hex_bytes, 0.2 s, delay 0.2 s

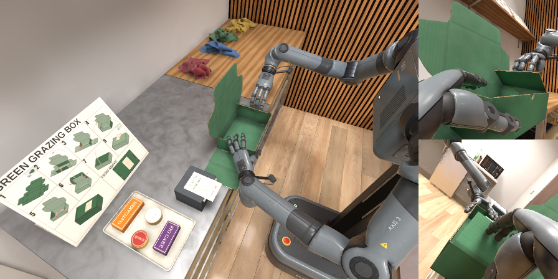R 243 647 806, -15 94 -31, -41 -35 -84, 87, tips 17 -6 124, 28 98 125, 6 98 124, -17 100 121. L 168 716 576, 40 47 79, 57 55 -61, 85, tips 46 -22 125, 30 -117 118, 6 -130 118, -22 -142 99. Base. Camera 1555, 0 75 67, 100 1 0

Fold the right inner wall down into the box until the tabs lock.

7EA83088D86C7EF7F33B87FE82A7FF7FD7E08008007D08038047D78008008008008008008001E7800800800800800800800800800800800800800800800
